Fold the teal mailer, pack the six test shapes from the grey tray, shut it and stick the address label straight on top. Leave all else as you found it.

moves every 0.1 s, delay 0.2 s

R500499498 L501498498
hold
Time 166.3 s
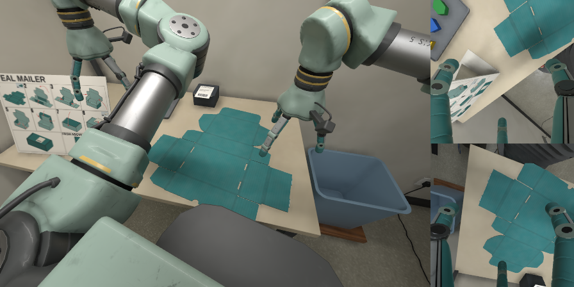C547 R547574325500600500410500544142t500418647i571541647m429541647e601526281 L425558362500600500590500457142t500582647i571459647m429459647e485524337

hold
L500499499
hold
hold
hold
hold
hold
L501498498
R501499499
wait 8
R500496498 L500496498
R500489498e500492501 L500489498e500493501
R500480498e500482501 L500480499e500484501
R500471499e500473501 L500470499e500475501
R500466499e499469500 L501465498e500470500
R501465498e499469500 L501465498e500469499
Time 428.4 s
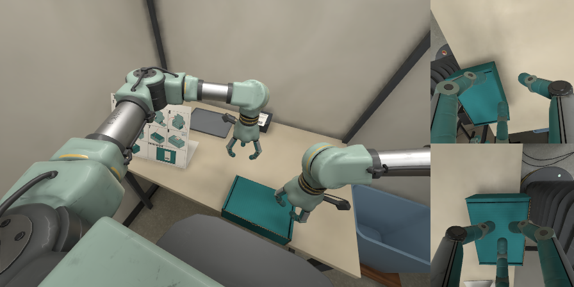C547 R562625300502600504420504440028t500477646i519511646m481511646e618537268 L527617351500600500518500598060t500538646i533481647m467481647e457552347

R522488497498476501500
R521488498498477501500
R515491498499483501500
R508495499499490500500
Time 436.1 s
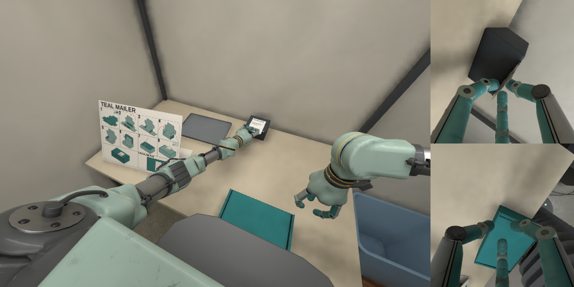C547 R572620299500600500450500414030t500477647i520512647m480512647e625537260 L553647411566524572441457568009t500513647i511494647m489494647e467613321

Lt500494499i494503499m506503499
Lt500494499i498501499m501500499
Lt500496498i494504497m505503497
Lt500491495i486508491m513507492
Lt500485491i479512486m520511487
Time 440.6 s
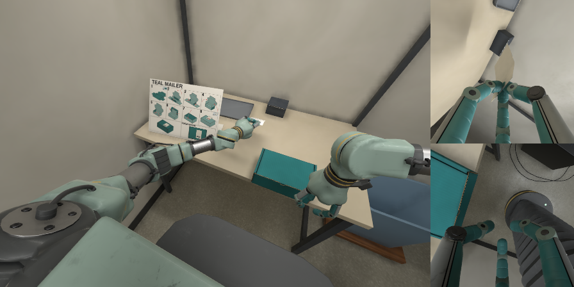C547 R573619300500600500450500414030t500477647i520512647m480512647e626537261 L551628407566523572441457568000t500508646i507497647m495499646e453605331

hold
hold
hold
hold
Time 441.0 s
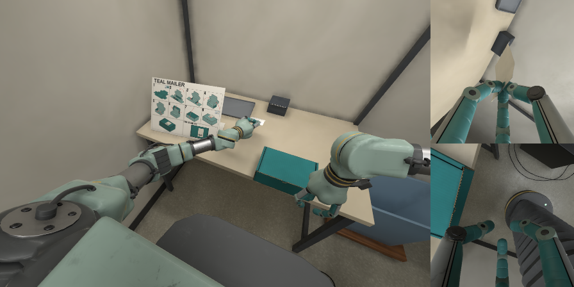C547 R572620300500600500450500414030t500477647i520512647m480512647e625537259 L551629406566524572441457568000t500508646i507497647m495499646e451605329

hold
hold
hold
hold
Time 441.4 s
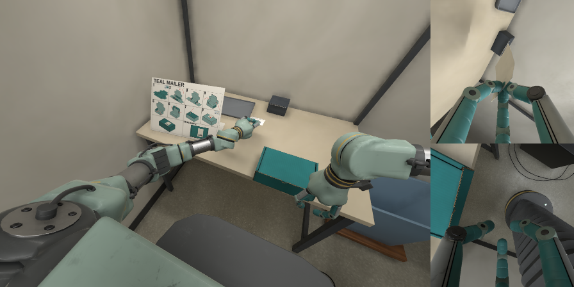C547 R572619299500600500450500414030t500477647i520512647m480512647e625537260 L550628406566523572441457568000t500508646i507497647m495499646e451605329

hold
hold
hold
hold
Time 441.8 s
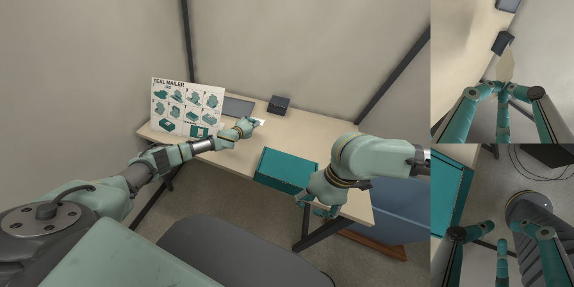C547 R572620299500600500450500414030t500477647i520512647m480512647e625537259 L550628406566524572441457568000t500508646i507497647m495499646e451605329

R513500516502497500500 L508494482499500501500
R527502532503494499500 L517491464498500501500
R540503546504492499500 L526491446497500502500
R544503550504491499500 L529494438496500502500
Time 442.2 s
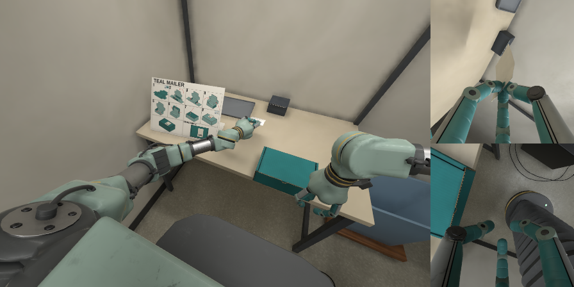C547 R575620303500600501452501412030t500477647i520512647m480512647e626538259 L553627402565525572441457569000t500508646i507497647m495499646e451606329

R545503551505491499500 L530496435496500502500
R544503551505491498500 L529497435496499502500
R543503551505491498500 L529498435496499501500
R543503551505491498500 L529498435496499501500
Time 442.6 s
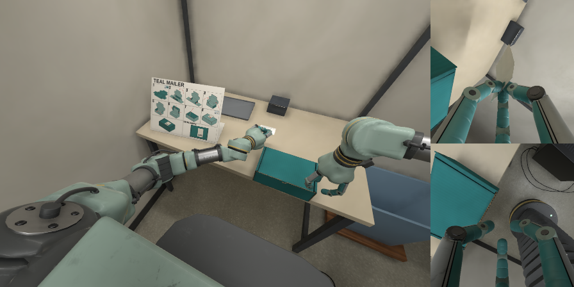C547 R590621320501600506461505408030t500477647i520512647m480512647e626543259 L562626382565529570442459570000t500508646i507497647m495499646e455611324

R543503552505491498500 L529497435496500502500
R543503552506491497500 L529497435496500502500
R543503552506491497500 L529497437497500502500
R540503549505491497500e474518528 L527499441497499501500
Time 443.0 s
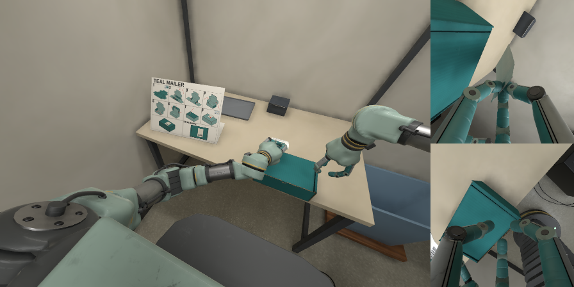C547 R604623337502599510471510405030t500477647i520512647m480512647e623550264 L571626361564534569442461572000t500508646i507497647m495499646e464619315

R528501535504494498500e478512524 L520504455497499501500
R514500519 L512511470
L505515485497500501500
R496500502 L501516492497500502500
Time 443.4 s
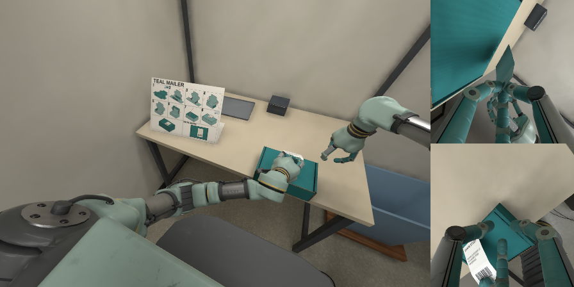C547 R615624350503599514478515403030t500477647i520512647m480512647e616554271 L578628345562537569442463573000t500508646i507497647m495499646e473624306

R479506507 L499513497496500502500
R461513513 L498513498496500502500
R446519519 L498513499496500502500
R442521521 L497513498496500501500
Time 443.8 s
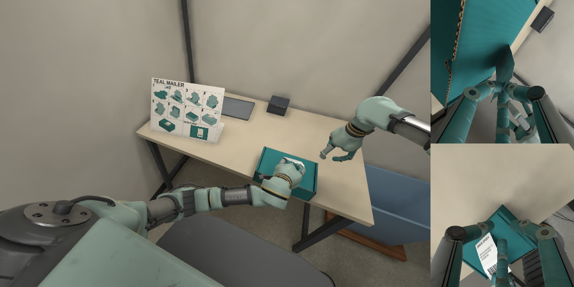C547 R611626353503599515479516404030t500477647i520512647m480512647e614555274 L579633343561541567443464574000t500508646i507497647m495499646e474625304

R444525520 L497512497497500501500
R450528516e463519525 L497511496497500501500
R463529511e469519518 L497508496
R476528506e476518513
